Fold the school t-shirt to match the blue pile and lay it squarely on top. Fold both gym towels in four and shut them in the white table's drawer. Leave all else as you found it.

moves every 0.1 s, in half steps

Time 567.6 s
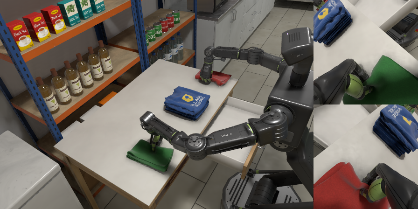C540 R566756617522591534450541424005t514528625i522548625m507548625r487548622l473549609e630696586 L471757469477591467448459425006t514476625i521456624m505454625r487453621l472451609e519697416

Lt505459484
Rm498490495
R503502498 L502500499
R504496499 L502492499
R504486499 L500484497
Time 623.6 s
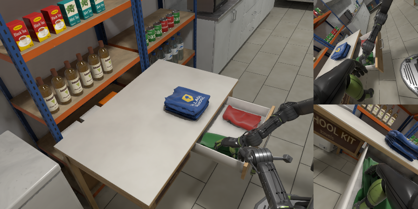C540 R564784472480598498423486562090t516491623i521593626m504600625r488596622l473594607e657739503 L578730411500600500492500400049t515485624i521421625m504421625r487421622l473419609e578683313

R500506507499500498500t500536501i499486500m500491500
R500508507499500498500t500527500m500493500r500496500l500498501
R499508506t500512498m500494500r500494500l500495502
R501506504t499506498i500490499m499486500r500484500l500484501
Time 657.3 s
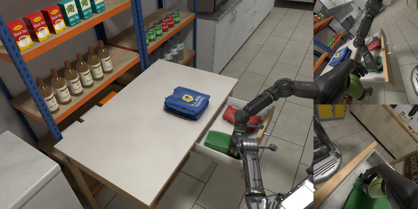C540 R585782473508598517460518410000t519543622i528554624m505553624r488551621l472553609e652712523 L576738437501600508489508401040t514480625i521425625m504426625r487425622l472423610e564702335

Rm500493497
Ri495483492l500499500
Rt503526486i498481492r500499500
R502500499
R502496499t504527486
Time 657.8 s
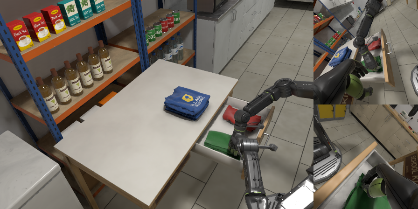C540 R585782473508598517460518410000t516545622i522555625m504553624r488550622l472552609e652712523 L576738437501600508489508401040t514480625i521425625m504426625r487425622l472423610e564702335

R503492500m500493497l500499500
R502486499i498481491r500499500
R500484497t504527485i498480491
R500484497
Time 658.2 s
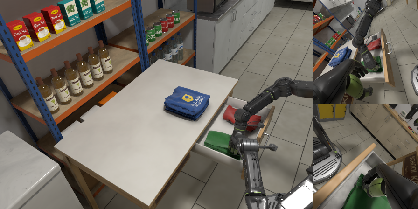C540 R585780473508598517461519410000t515545622i520556626m504553624r488549622l472551609e652711524 L576738437501600508489508401040t514480625i521425625m504426625r487425622l472423610e564702335

R499486496
R498488491
R499490488
R497492490
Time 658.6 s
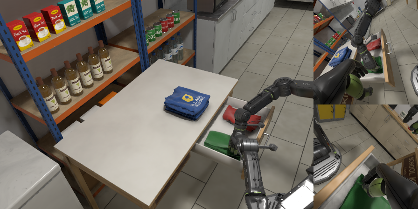C540 R585778471508598517461519410000t515545622i520556626m504553624r488549622l472551609e651710523 L576738437501600508489508401040t514480625i521425625m504426625r487425622l472423610e564702335

R498494491
hold
R502498499
hold
hold
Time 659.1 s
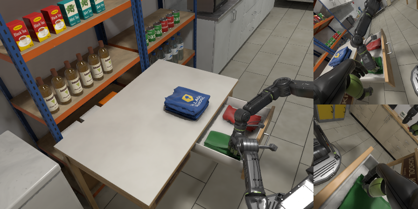C540 R584778470508598517461519410000t515545622i520556626m504553624r488549622l472551609e651710523 L576738437501600508489508401040t514480625i521425625m504426625r487425622l472423610e564702335

R502498499497500502500t504526486
R500498497492500506500t503515492i501488495m501499499r499505501l499505500
R500498497489500506500t501495500i501502499m500508501r499514501l499512501
R500496497489500506500t500483502i501511500m500513501r500517500l500517500
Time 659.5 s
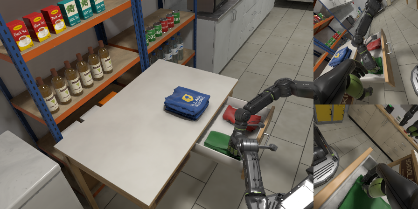C540 R584778469505599511460512409000t515543622i521558625m504557625r487557622l471559610e652711523 L576738437501600508489508401040t514480625i521425625m504426625r487425622l472423610e564702335

R500496497489500506500t499481502i499512500m500513501r501514500l501512500
R500498497489500506500t500483502i500511500r501507499l500508499
R502498499489500506500t500493501i500504500m500503500l500503500
R500498497489500506500t500499500i501500500l500502500
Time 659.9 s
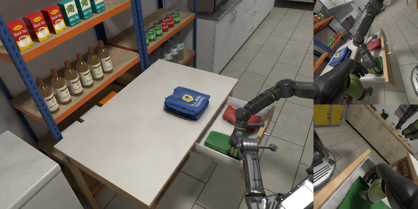C540 R583777469501600503460503408028t515525624i521569625m504568625r488567621l472569609e655714524 L576738437501600508489508401040t514480625i521425625m504426625r487425622l472423610e564702335

R500498497489500506500i500499500
R500496497491500504500i500499500
R500484497492502503500
R499472496494504502500
